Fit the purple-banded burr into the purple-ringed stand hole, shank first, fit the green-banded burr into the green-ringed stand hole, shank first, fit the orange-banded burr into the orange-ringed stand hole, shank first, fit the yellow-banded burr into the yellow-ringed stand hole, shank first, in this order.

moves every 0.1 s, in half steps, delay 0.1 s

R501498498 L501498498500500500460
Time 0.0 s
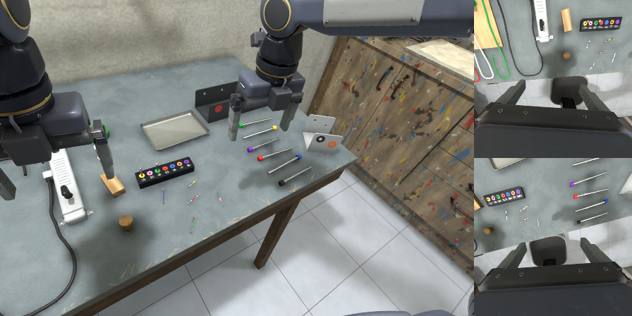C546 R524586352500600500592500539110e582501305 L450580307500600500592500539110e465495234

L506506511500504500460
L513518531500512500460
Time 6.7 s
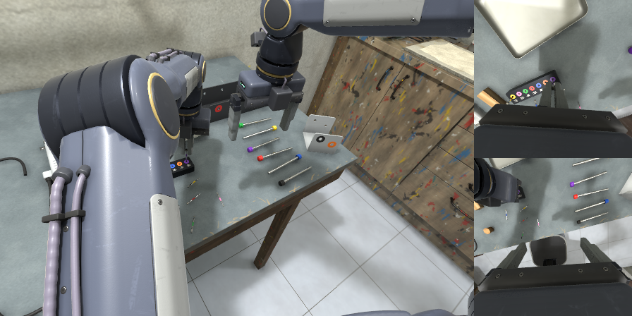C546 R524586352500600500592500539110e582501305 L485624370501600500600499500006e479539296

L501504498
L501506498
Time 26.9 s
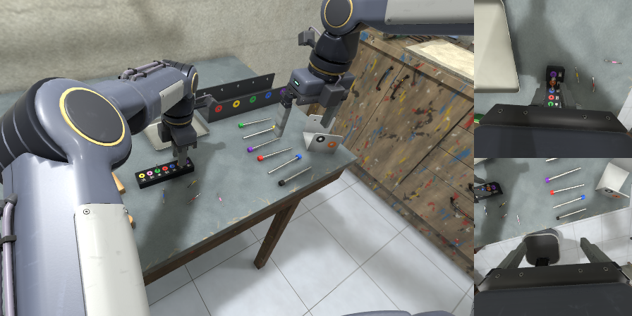C546 R547584355500600500592500539110e596498299 L481629367500600499550499414026e467546294

R475516498491512501460 L498448495
R457528499486520503460 L483430484
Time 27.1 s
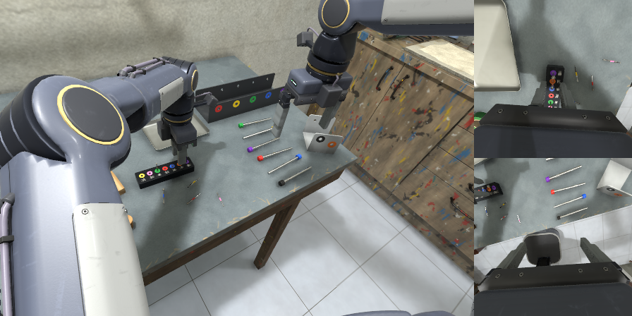C546 R546584355500600498593501536110e595498300 L480626367500600499550499414026e467545294

R445538501481526503500 L465428470
R436544501479528504460 L440440453
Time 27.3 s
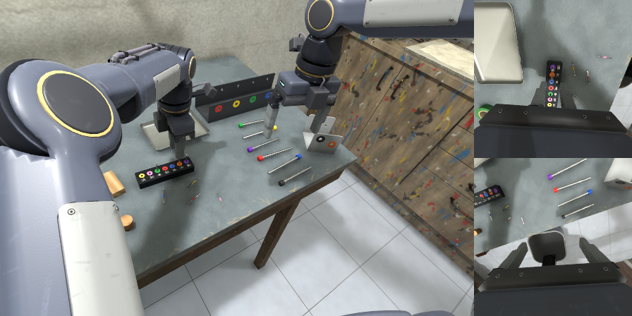C546 R541588355499600492596504529099e591500304 L478618365500600499550499414026e466541292

R433548500479528504460 L424456438
R431548499481528505460 L417464430
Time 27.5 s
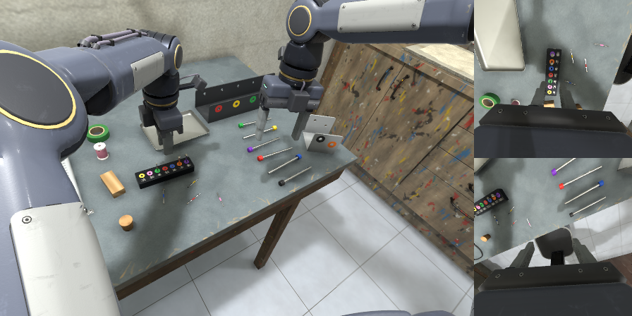C546 R532594356496598482599507515063e583506312 L469612358500600499550499414026e458532283

R428550500481528503460 L415464429e442464432
R430552501480530502465 L416464432
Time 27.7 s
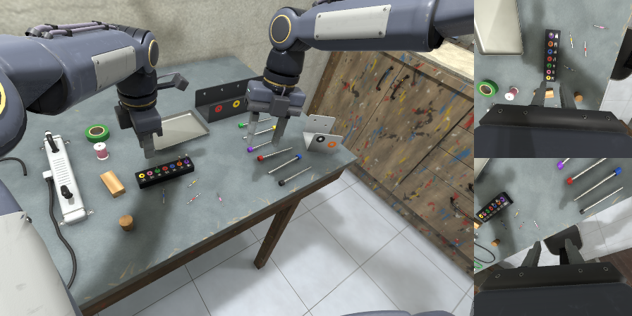C546 R525599356493597476600509505034e578511316 L461608351500600499550499414026e452528276

R429554503479530504500 L412462430
R432552502479530504500 L418464433
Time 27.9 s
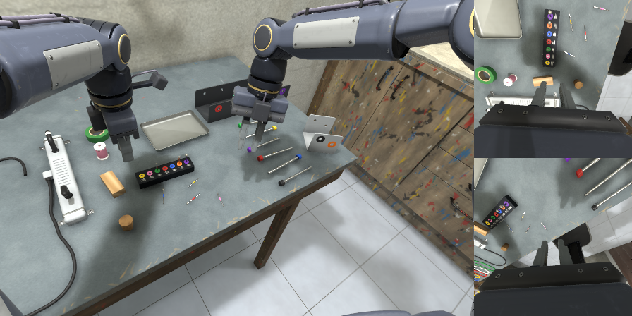C546 R519604356490595471600509496014e575514319 L454605346500600499550499414026e450526272

R435552500481528505500 L425466436500500500500
R437552499481528505500 L441474449
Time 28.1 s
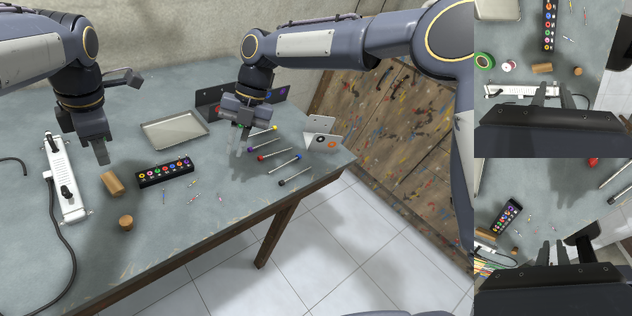C546 R512609356486592465598509485014e570521323 L445602339500600499550499414026e446523265

R443552502481530505500 L458480465
R449550502479530504500 L479490482
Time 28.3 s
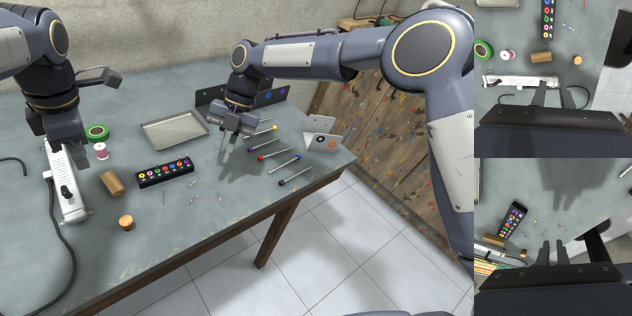C546 R505615356481590460596509474014e566527327 L439599334500600500550500414026e444520259

R454548502479530504500
R459544500479530504500
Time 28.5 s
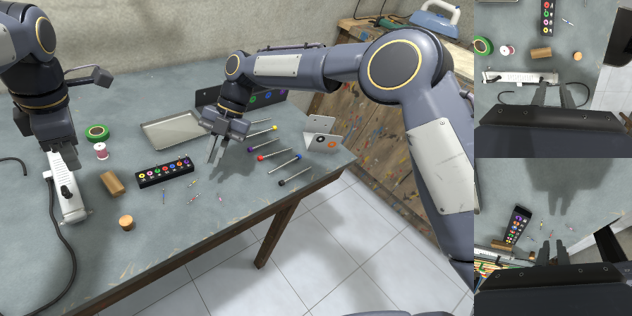C546 R499622357474585454592507460014e562538331 L437599333501600500550499414026e443519257

R465540500481528505500
R476536501481528505500
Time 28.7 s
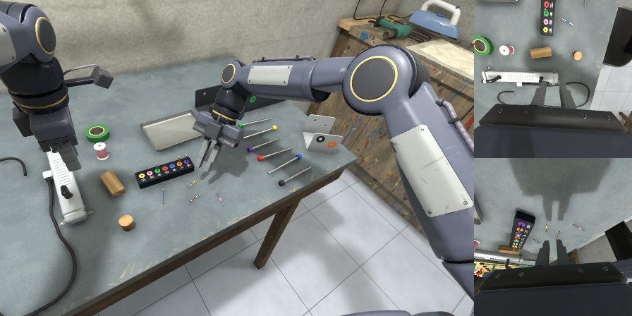C546 R495625357469582452588505453014e561541332 L437599333500600499550499414026e443519257

R483532499482526506500
R492524499486520503500
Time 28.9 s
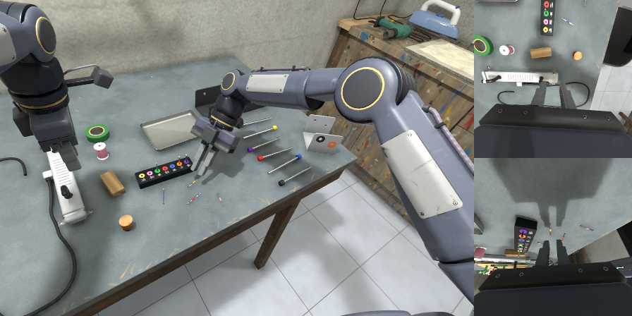C546 R493630357462577449582502442014e561548334 L437599333500600499550499414026e443519257

R496514498490514502500
R498506499
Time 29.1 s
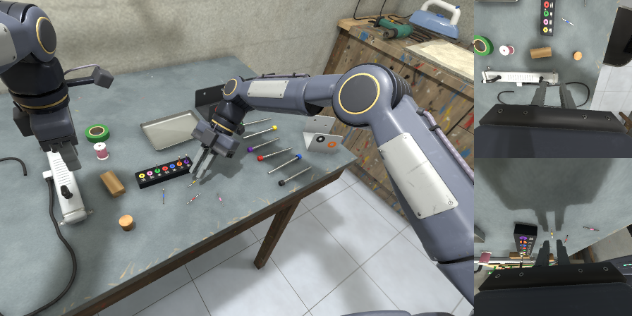C546 R492631357459575448579500439014e561549335 L437599333500600499550499414026e443519257

R501500498
R501498498
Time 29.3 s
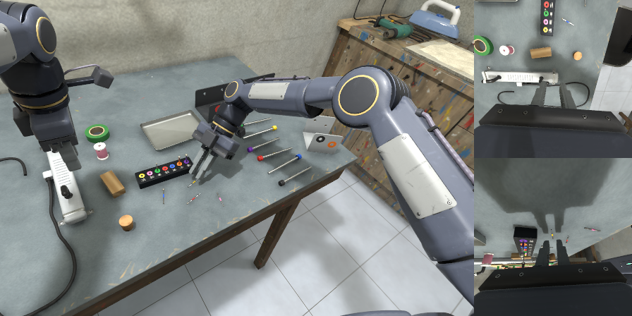C546 R492632357458574448578500437014e562550335 L437599333500600499550499414026e443519257

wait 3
R503498499
hold
hold
R503510499
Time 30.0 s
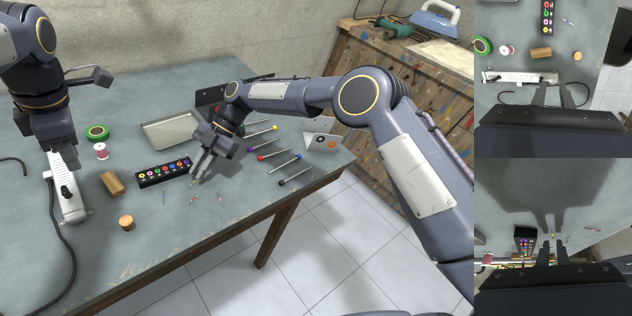C546 R492632357458574448578500437014e562550335 L437599333500600499550499414026e443519257

R503518499500498500500
R503520497
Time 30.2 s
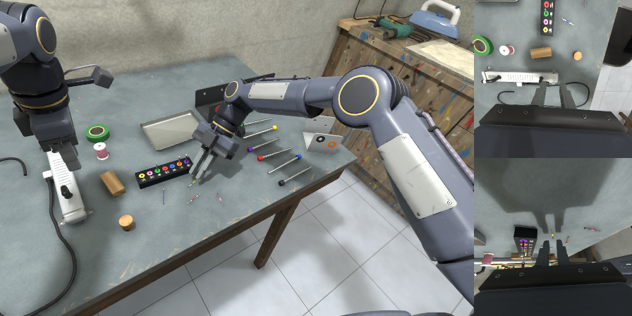C546 R492633357458574448578500437014e561552336 L437599333500600499550499414026e443519257

R503514497
R503510499
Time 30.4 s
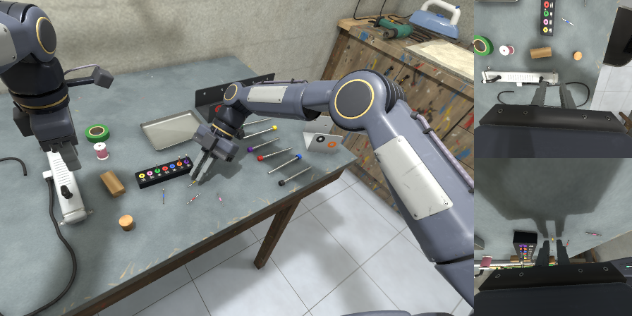C546 R492635357458574448578500438014e561552336 L437599333500600499550499414026e443519257

R502508501
R501504498
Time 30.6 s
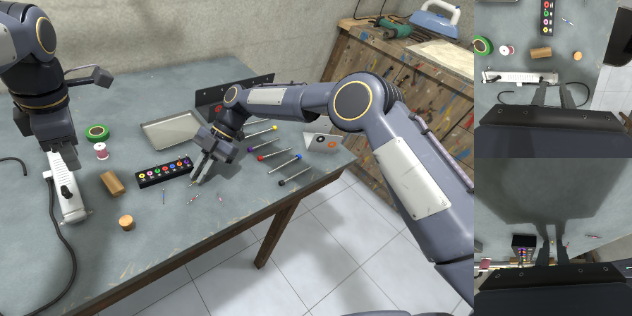C546 R492636357458574448578500438014e561553336 L437599333500600499550499414026e443519257

hold
R501500498500500500486
hold
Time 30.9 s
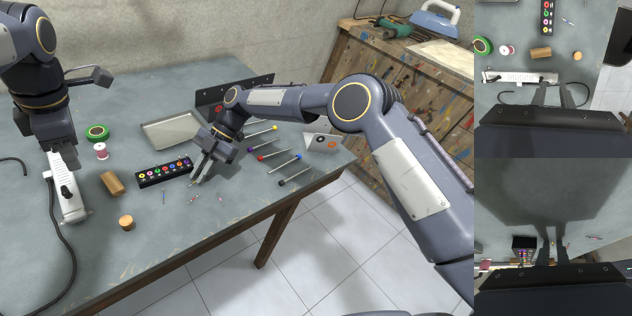C546 R492637357458574448578500438014e561554336 L437599333500600499550499414026e443519257

hold
hold
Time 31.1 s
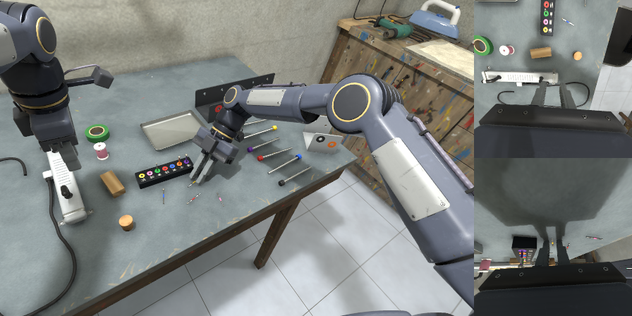C546 R492637357458574447578500438011e561554336 L437599333500600499550499414026e443519257

hold
hold
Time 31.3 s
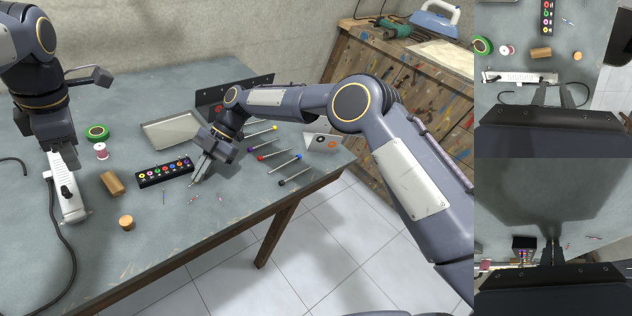C546 R492637357458574448578500438002e561554336 L437599333500600499550499414026e443519257

R502484496504498502500
R502468496508494501500
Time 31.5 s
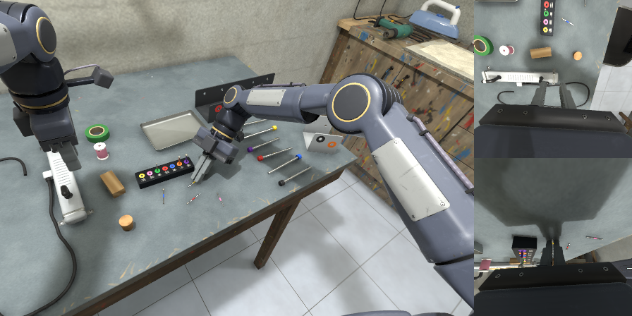C546 R492636357458575448579501438002e561553336 L437599333500600499550499414026e443519257

R499464497516486504500
R496476498522480505500
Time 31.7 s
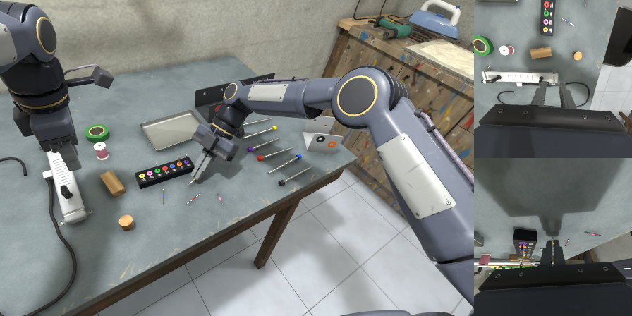C546 R492632357460577450581505442002e561549335 L437599333500600499550499414026e443519257

R494480498527476507500
R494482498529476508500
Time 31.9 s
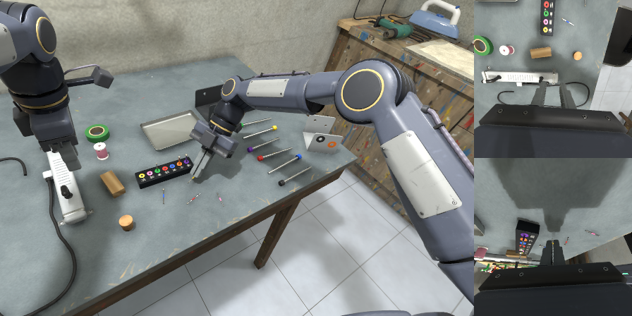C546 R491631357461579453585510448002e561547334 L437599333500600499550499414026e443519257

R493482497528476510500
R491484496527476507500
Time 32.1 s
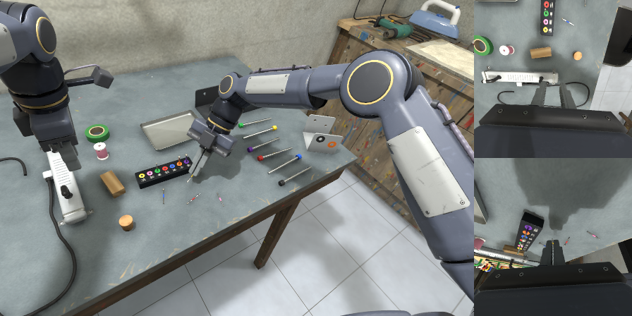C546 R491629357463583458588518457002e561543333 L437599333500600499550499414026e443519257

R487484495527476507500
R486484496529476508500
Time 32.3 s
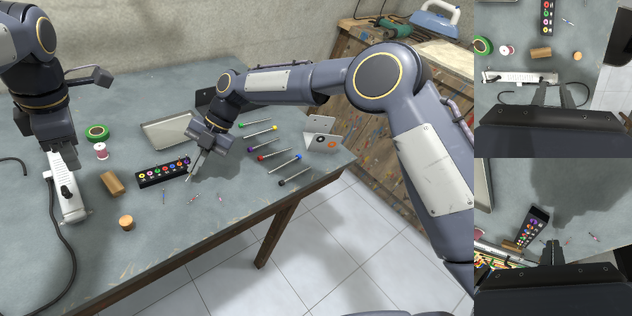C546 R489627356464586465592526469002e560538330 L437599333500600499550499414026e443519257

R484484496529476508500
R483486495527476507500
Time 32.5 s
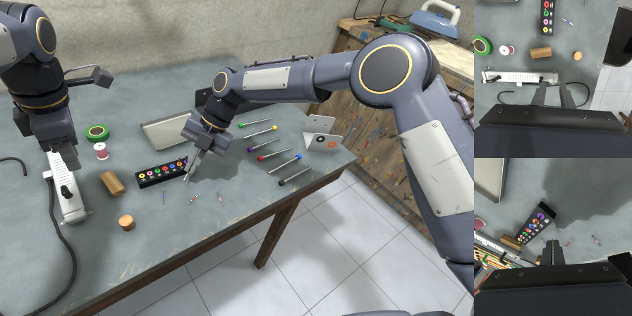C546 R488626356464588469593530478002e560536329 L437599333500600499550499414026e443519257

R482486497527476507500
R482488497527476507500
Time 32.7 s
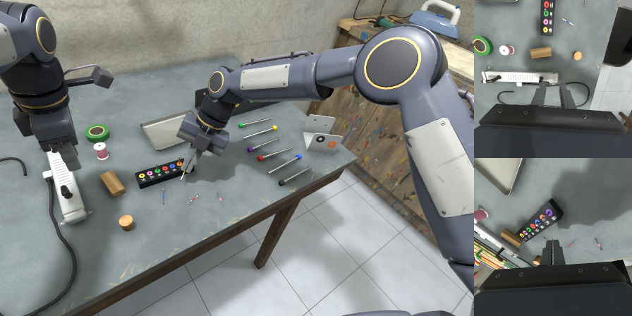C546 R486625356464590475593534489002e560533328 L437599333500600499550499414026e443519257

R480486496528476510500
R479488493528476510500
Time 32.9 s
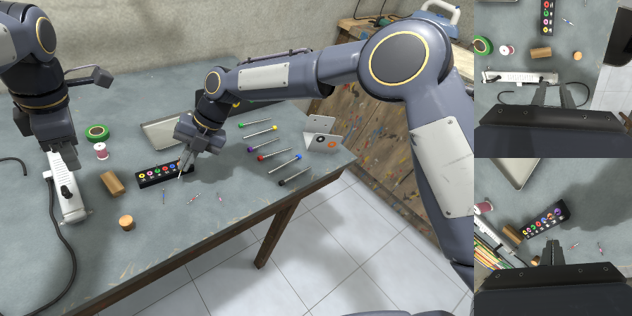C546 R483624356464591481593537501002e559531326 L437599333500600499550499414026e443519257

R478490495529476508500
R476490494527476507500
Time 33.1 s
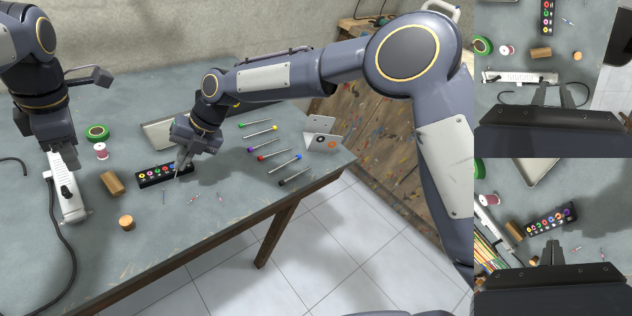C546 R480622355462592489590540516002e559528324 L437599333500600499550499414026e443519257

R476492494527476507500
R478492495527476509500
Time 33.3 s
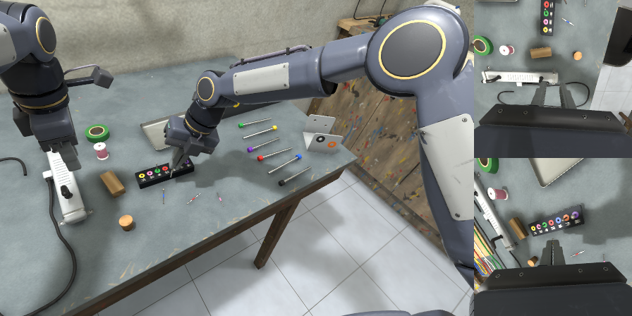C546 R478622355461592493588540525002e558527323 L437599333500600499550499414026e443519257

R477492497528476510500
R477494497529478508500
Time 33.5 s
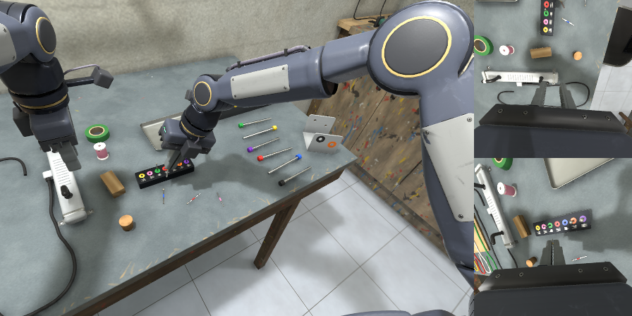C546 R475621355457590500583539540002e558525321 L437599333500600499550499414026e443519257

R476496494529478508500
R476496496529476508500
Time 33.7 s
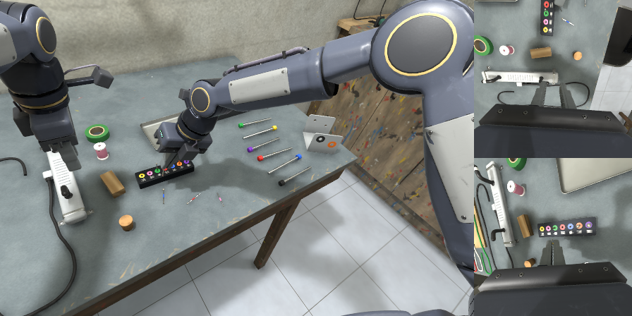C546 R472621354455589506578537550002e557524320 L437599333500600499550499414026e443519257

R479498498527476507500
R480500496527476507500
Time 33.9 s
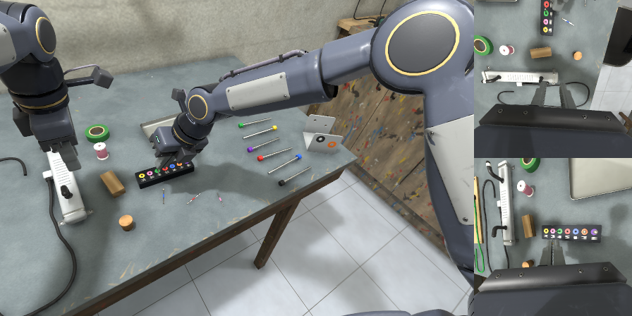C546 R470621354452587509574534558002e556524320 L437599333500600499550499414026e443519257

R480502496528476510500
R479502498528476510500
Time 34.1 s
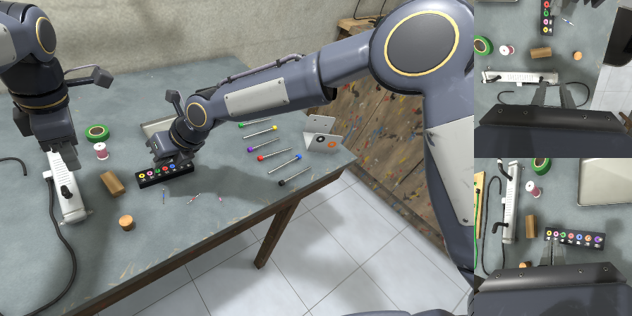C546 R468621354449585514567530568002e556524319 L437599333500600499550499414026e443519257

R481502498527476507500
R483504499527476507500
